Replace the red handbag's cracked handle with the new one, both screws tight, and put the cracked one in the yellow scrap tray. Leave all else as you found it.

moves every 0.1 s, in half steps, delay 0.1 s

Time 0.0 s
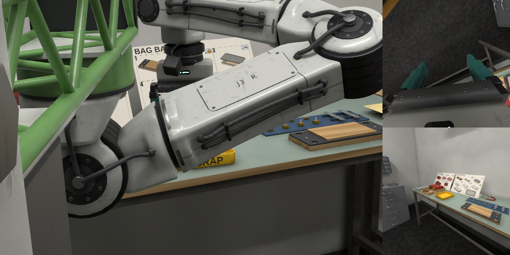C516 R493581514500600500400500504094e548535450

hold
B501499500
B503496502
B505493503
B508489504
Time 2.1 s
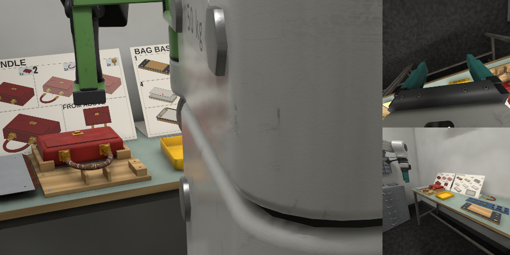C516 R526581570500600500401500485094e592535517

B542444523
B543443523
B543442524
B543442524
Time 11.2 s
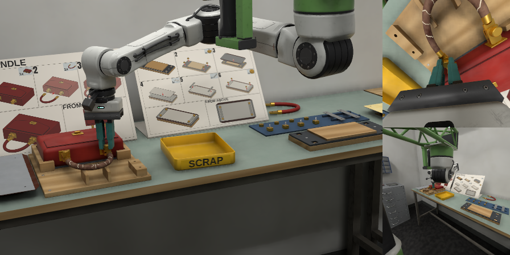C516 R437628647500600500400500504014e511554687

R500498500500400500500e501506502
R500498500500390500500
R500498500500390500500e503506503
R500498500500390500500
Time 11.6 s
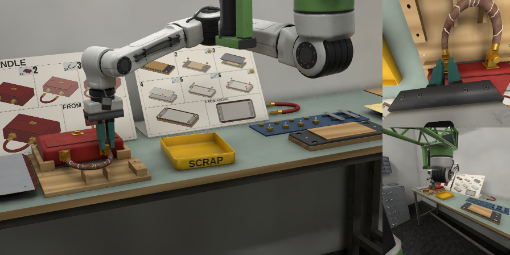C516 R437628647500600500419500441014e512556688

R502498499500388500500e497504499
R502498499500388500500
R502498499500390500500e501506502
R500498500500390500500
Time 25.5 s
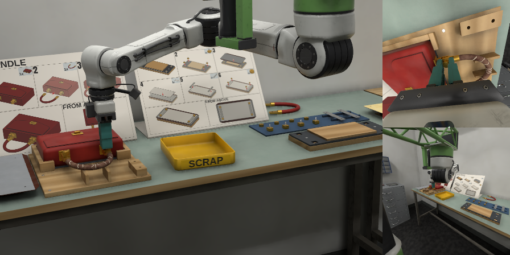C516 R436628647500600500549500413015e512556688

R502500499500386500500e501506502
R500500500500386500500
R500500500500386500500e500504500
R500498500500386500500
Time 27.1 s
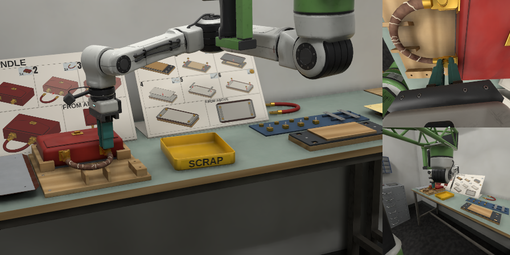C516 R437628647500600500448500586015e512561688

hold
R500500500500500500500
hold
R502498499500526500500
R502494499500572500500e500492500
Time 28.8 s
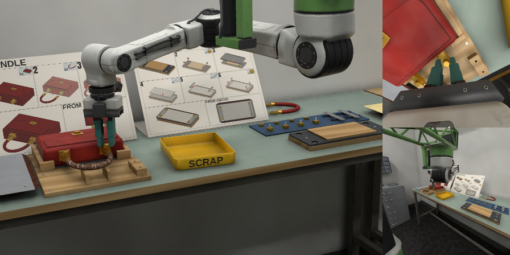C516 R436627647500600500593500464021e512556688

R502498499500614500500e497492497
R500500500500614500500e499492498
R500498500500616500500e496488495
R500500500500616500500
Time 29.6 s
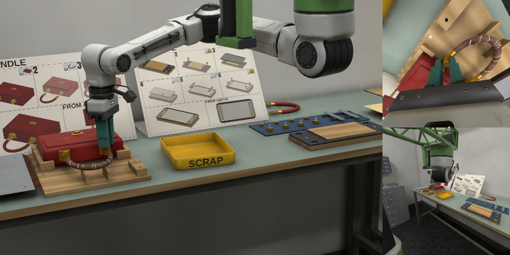C516 R436627647500600500451500413021e511553687

R500500500500614500500e498482494
R500506500500614500500
R500504500500590500500
R500502500500544500500
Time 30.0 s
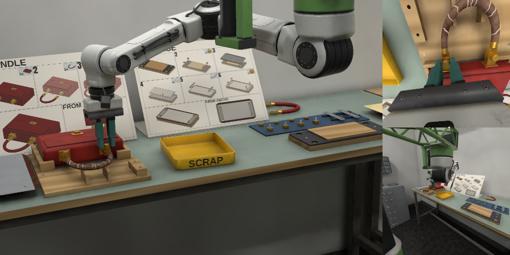C516 R436628647500600500402500478021e511550686

hold
hold
R502498499500500500480
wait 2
R500500500
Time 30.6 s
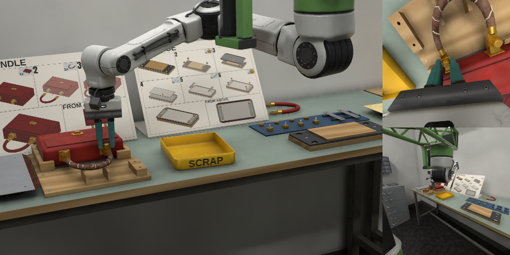C516 R437628647500600500401500489021e511550686

hold
hold
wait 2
R500500500500492500500
R500500500500452500500e500502500
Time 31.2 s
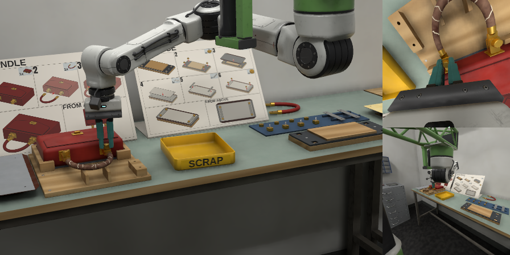C516 R436628647500600500401500488015e511551686

R500498500500410500500
R500498500500390500500e501512504
R500498500500386500500e501506502
R500498500500384500500
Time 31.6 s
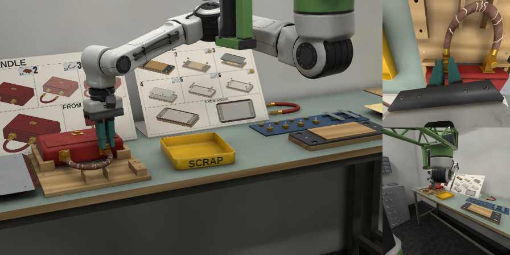C516 R436628647500600500428500430015e511552687

R500498500500384500500e501508502
R500498500500386500500
R500498500500386500500e498510501
R500498500500384500500
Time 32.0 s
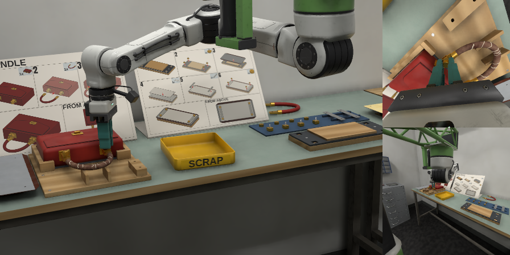C516 R436628647500600500506500400015e511555687

R500498500500384500500e501508502
R500498500500386500500
R500498500500386500500e500502500
R500498500500384500500
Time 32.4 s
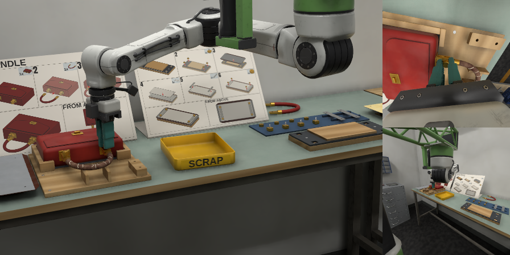C516 R436628647500600500585500448015e512556688

R500498500500384500500e501508502
R500498500500386500500e500502500
R500498500500386500500
R500498500500384500500e497506499
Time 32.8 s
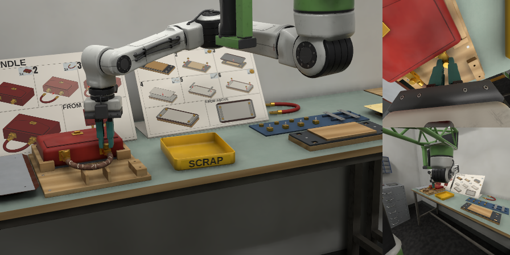C516 R437628647500600500598500520015e512558688

R500498500500384500500
R500498500500386500500e497504499
R500498500500386500500
R500498500500384500500e500502500
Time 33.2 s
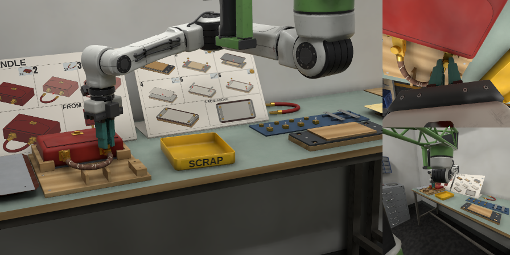C516 R437628647500600500549500587015e512559688

R500498500500384500500
R500498500500386500500e500502500
R500498500500394500510
R500498500500432500506
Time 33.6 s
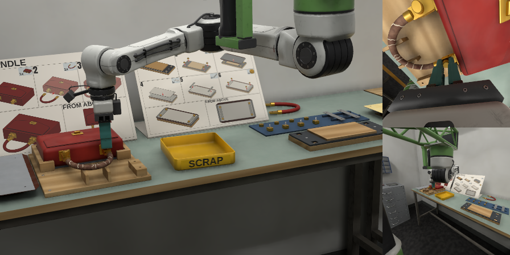C516 R437628647500600500458500591015e512560688

hold
R500498500500496500500
R500498500500508500500
R500496500500548500500e503490501
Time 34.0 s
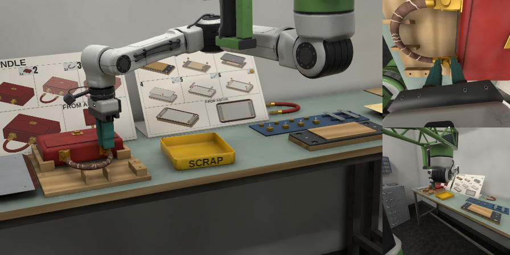C516 R436627647500600500449500586021e512561688

R502496499500590500500
R502496499500610500500e503490501
R500500500500614500500
R500498500500614500500e497492497
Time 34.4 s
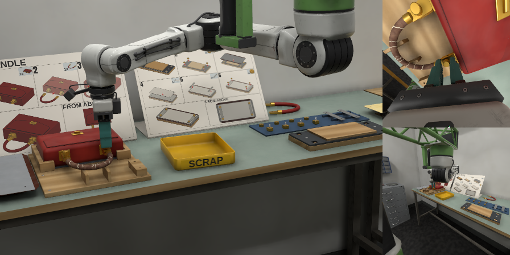C516 R436627648500600500522500598021e512559688

R499500498500614500500
R499498498500616500500e499490498
R500498500500616500500
R500498500500614500500e497492497
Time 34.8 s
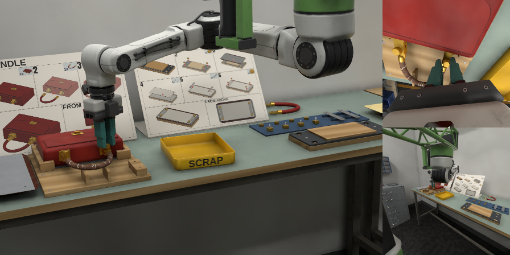C516 R436627647500600500583500556021e512557688

R502500499500614500500
R502498499500614500500e497492497
R500500500500614500500
R500500500500616500500e499490498
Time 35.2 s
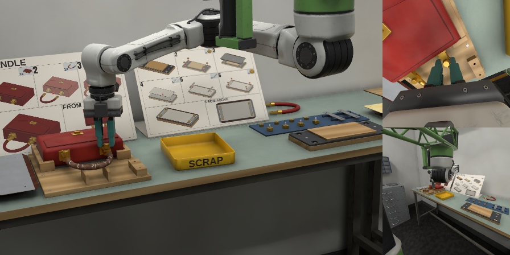C516 R436627647500600500597500475021e512556688

R500500500500616500500
R500498500500614500500e499490498
R500500500500614500500
R500498500500614500500e499486496
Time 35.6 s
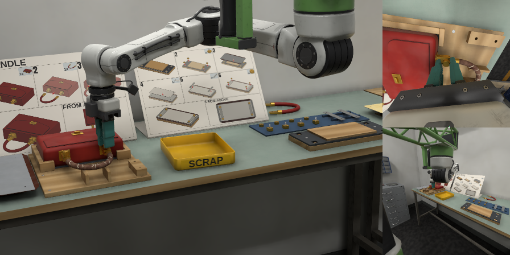C516 R436627647500600500534501406021e511554687

R502500499500614500500
R500498500500614500500e499488496
R500498500498616501500
R500498500498616501500e499484496
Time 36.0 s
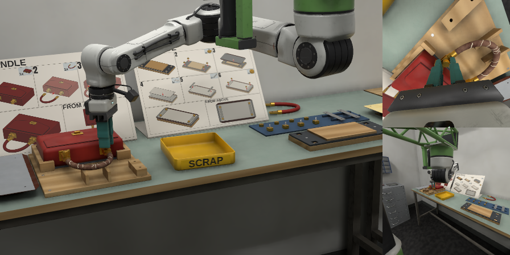C516 R436627647500600500461500408021e511552687

R502500499500614500500
R500502500500614500500
R500506500500606500500e499490496
R501504502500568500500
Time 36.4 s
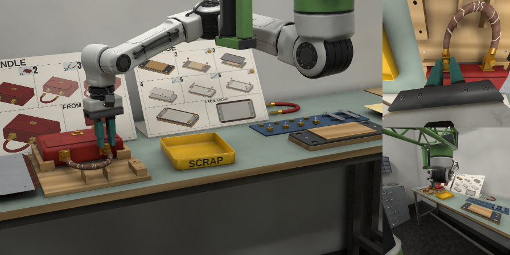C516 R436627647500600500405500468021e511550686

hold
hold
R501500497500500500500
hold
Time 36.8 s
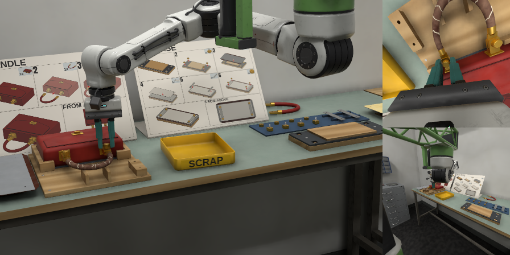C516 R436628647500600500401500488021e511549686

R500500500
R500498500500500500480
R500498500
hold
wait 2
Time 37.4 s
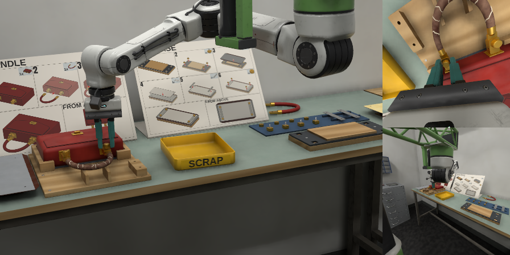C516 R436628647500600500401500488016e511549686

hold
R500500500500492500500
R500500500500452500500
R500500500500410500500e501512504
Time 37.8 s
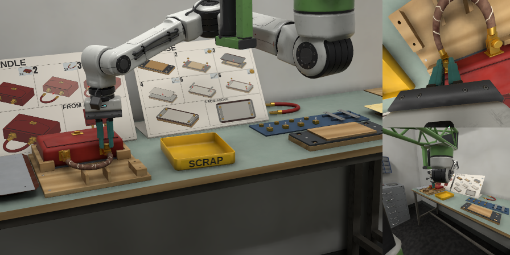C516 R436628647500600500402500481015e511550686

R500500500500390500500
R500500500500386500500e501512504
R500500500500386500500
R500500500500386500500e501508502
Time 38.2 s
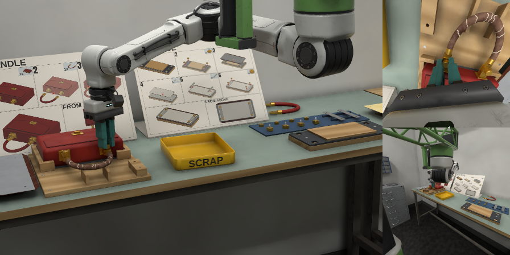C516 R437627647500600500455500411015e511553687

R500500500500384500500
R500500500500384500500e501508502
R500500500500386500500
R500500500500386500500e501508502
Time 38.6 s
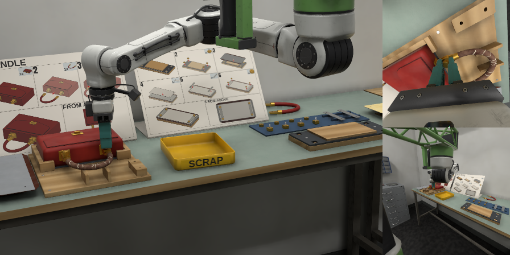C516 R437627647500600500528500404015e511555687

R500500500500386500500
R500500500500386500500e500504500
R500500500500384500500
R500500500500384500500e501510502
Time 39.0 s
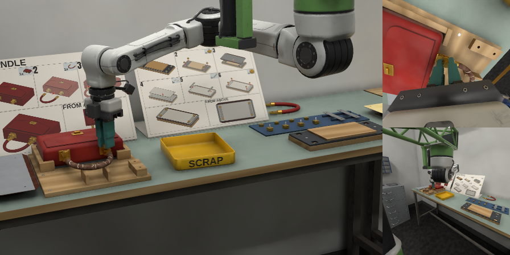C516 R437627647500600500591500458015e512556688

R500500500500386500500
R500500500500386500500e500504500
R500500500500386500500
R500500500500386500500e500504500
